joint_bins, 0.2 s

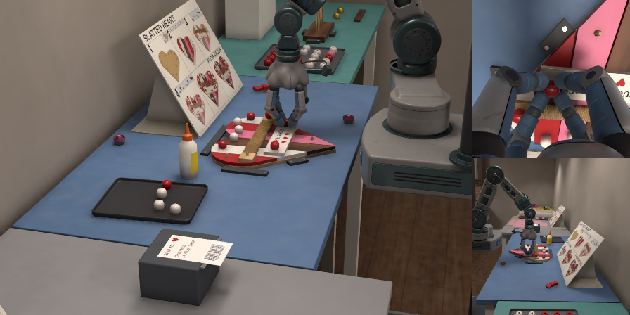R joints 80 -90 15 128 0 37 -41, 390 -110 47, 0 0 -100, 62 78 0, 17, tips 0 -18 157, 19 0 157, 0 18 157, -17 0 157. Torso joints 577. Base. Camera 2 1707 783, 25 -87 -41, -96 -27 -1

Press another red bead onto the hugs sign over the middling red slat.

128 128 128 128 128 128 128 38 128 125 128 131 128 128 128 131 128 125 128 128 128 128 128 128
